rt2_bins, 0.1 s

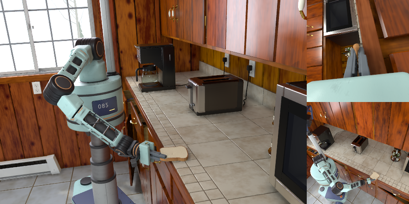R 717 0 7, 95 32 0, 0 0 -100, 3. Camera 1485 -565 546, -80 53 -30, 57 82 -5

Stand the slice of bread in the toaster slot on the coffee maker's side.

0 128 129 130 124 127 130 241
